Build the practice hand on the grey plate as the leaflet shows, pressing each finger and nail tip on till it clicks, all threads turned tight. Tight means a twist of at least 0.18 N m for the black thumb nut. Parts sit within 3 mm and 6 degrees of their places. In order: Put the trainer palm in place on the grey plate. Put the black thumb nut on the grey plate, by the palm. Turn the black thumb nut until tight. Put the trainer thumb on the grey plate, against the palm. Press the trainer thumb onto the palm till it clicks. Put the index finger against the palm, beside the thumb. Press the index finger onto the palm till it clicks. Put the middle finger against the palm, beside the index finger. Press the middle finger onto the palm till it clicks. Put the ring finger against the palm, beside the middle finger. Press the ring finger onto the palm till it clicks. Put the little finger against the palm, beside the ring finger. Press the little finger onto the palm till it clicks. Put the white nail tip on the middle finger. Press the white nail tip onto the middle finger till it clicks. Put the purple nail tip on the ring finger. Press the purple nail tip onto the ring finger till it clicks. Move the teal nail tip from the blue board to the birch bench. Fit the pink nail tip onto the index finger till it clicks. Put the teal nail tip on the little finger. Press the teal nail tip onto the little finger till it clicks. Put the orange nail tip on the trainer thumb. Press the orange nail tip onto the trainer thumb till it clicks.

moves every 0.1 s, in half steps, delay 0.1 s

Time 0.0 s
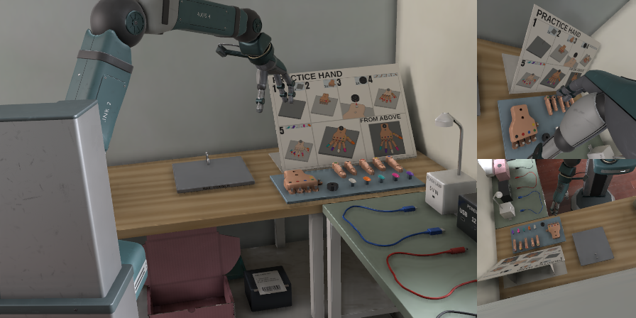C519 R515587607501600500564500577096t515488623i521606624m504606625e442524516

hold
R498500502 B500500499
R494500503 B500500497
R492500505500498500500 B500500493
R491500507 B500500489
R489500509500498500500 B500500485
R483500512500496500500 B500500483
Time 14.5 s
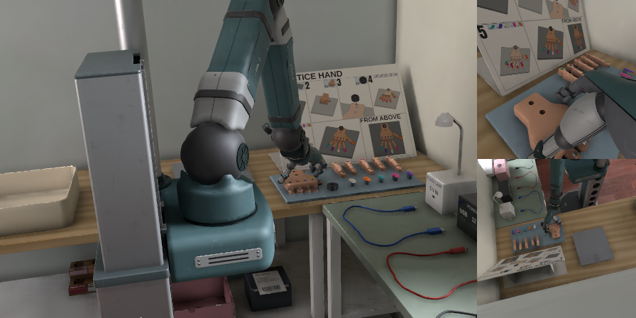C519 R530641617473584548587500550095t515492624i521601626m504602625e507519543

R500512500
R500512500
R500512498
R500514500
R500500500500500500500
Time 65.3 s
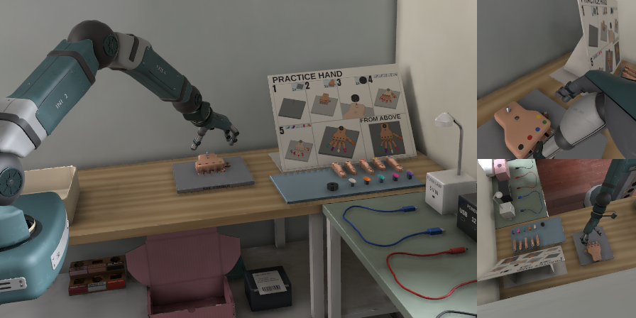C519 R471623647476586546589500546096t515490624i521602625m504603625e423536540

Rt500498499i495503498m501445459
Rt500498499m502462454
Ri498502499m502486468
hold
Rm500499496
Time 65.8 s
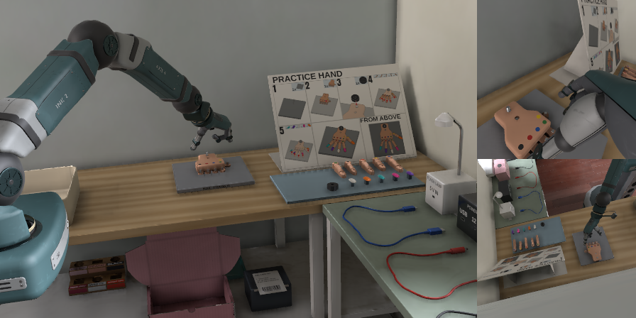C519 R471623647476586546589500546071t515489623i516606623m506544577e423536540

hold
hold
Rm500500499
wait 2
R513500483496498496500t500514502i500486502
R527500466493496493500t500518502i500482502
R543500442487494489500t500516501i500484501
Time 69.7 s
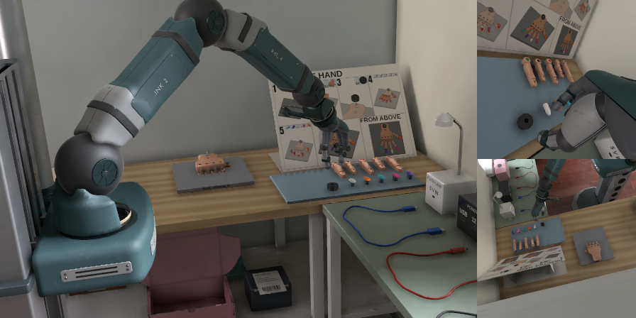C519 R554626601500600499573500568023t515520624i516573625m506543574e479526528

hold
hold
hold
hold
R498510504
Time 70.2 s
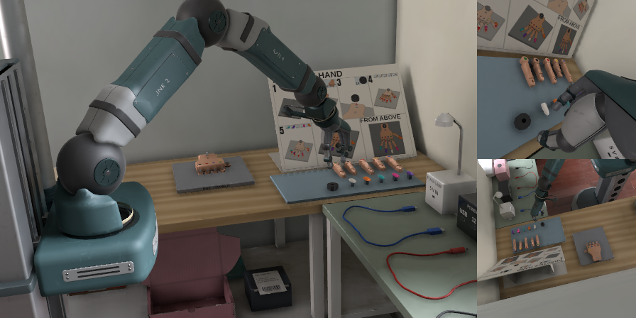C519 R553626601501600500573500568023t515520624i516573625m506543574e479526528

R499524510
R496538518
R494544521500498502500
R496538518
R499526512
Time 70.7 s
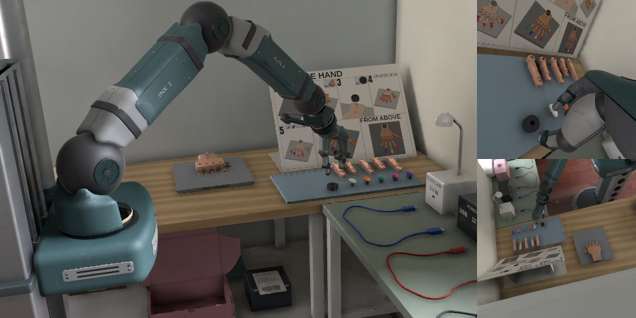C519 R552634604500600499572501569023t515520624i516573625m506543574e481532532

R499512506502500500500
hold
hold
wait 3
R502500498
hold
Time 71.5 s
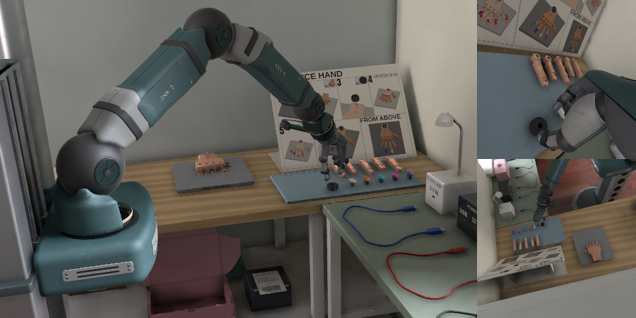C519 R552636605500600500573500569023t515520624i516573625m506543574e481533533

hold
R500498500
hold
R500500500
R500510498
R498518498
R498524498
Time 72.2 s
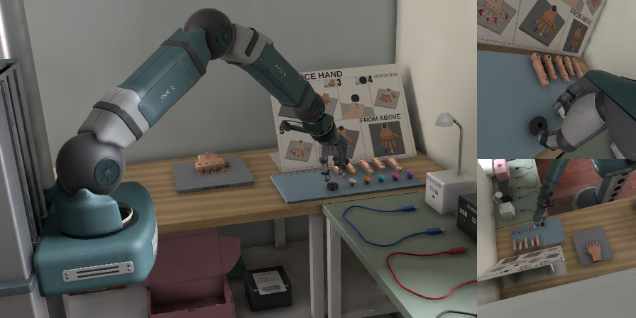C519 R552638605500600500573500569023t515520624i516573625m506543574e482534533

R498524498
R498524498
R498520498
R500516500
R500512500
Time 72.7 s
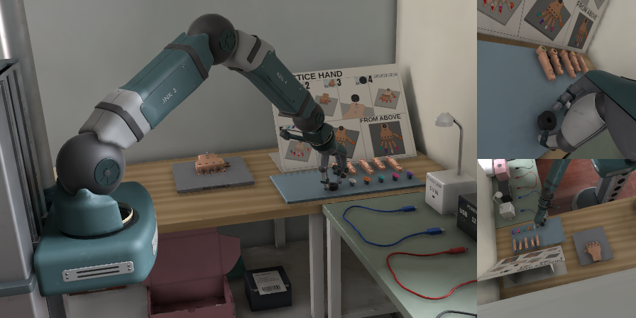C519 R552643605500600500573500569023t515520624i516573625m506543574e483536534

hold
hold
hold
Rt500505500i500496500
hold
hold
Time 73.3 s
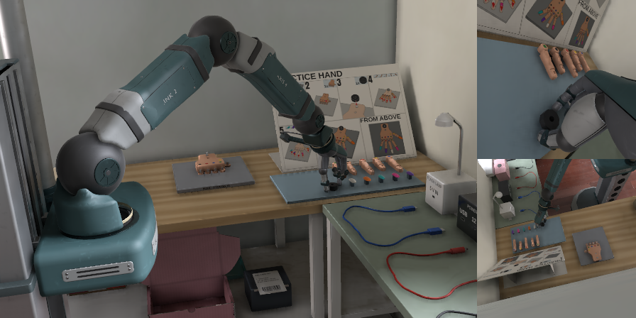C519 R552644605500600500573500569019t515523624i516571625m506543574e483537534

Rt500504500i500497500
Ri500497500
Rt500503500i500496500
Rt500501500i500499500
Rt500504499i500496499m500500498
Rt501508498i501492498m500500497
Rm500500497
R500494500t501509498i501491498m500500497
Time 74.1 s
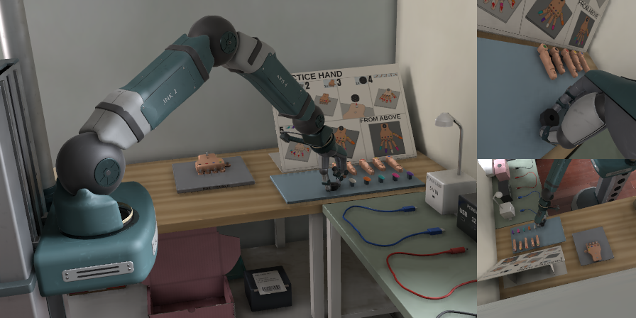C519 R552644605500600500573500569013t516527624i516567625m506543572e483537534

R500482500m500500497
R500466500t500509498m500500497
R500452498i501491498m500500497
R500452498t500510498i501490498m500500497
R500464498t501510498m500500497
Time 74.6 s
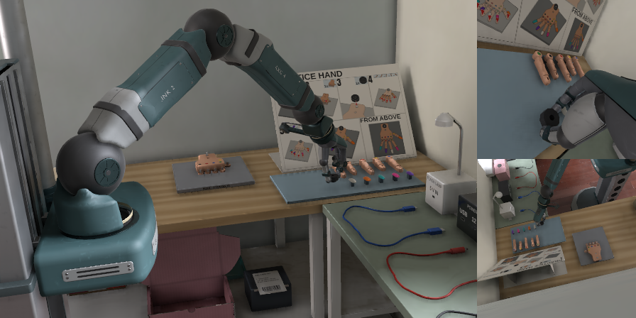C519 R552635605500600500573500569013t515527624i516567625m506543567e481532532

R500478500m500500497
Rt501511497
Ri501489497m500501498
hold
hold
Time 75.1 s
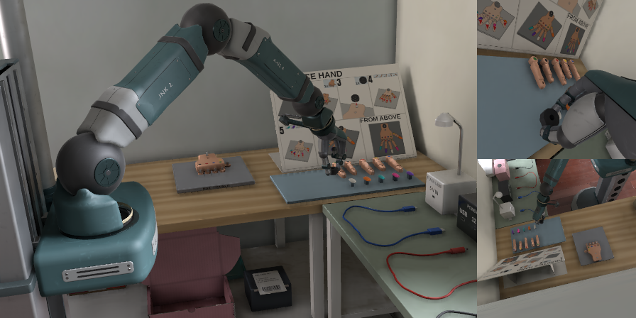C519 R552633605500600500573500569013t515528624i515567625m507544563e480531532

R487488511t501511497i502488497m500501499
R468476523502498502500
R443468541502494504500
R426468555502490504500
R410478568502484502500
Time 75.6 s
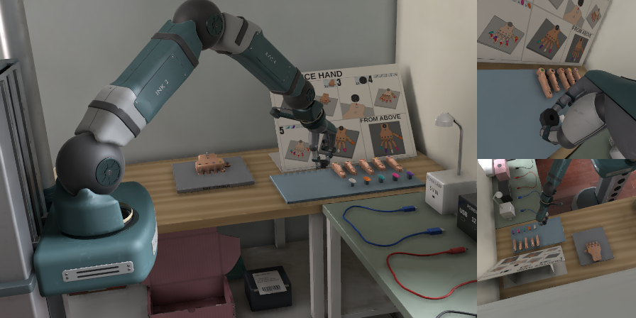C519 R542627612498600502570500572013t515528624i515567625m506545563e475527533

R398490575500478500500
R393498582500476500500
R391498584500474498500
R389500582500474498500
R389500582498474498500
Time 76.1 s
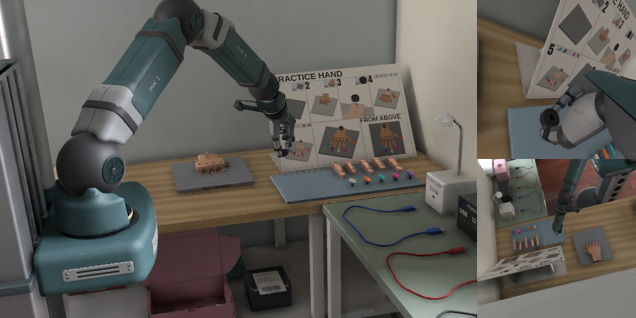C519 R515626632499600501553500585013t515528624i515567625m506545563e464527541

R391500582498476500500
R391500582500476498500
R389498582500474498500
R389500582500474498500
R389502582500476498500
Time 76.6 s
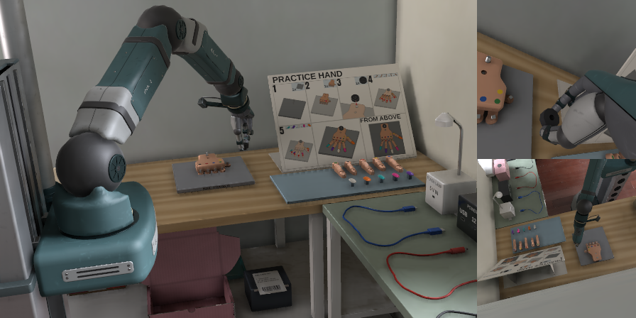C519 R488626652501600499533500594013t515528624i515567625m506545563e454533550

R392506578500478498500
R402512571500482500500
R417518559502488502500
R440520543502494504500
R460516528
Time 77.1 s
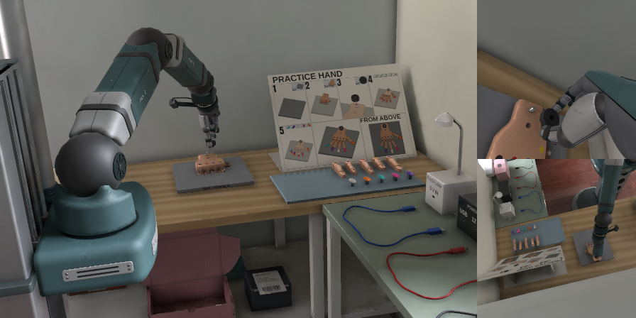C519 R466629669501600499520501598013t515528624i515567625m506545563e446545559

R481508514
hold
R498500500502500500500
hold
hold
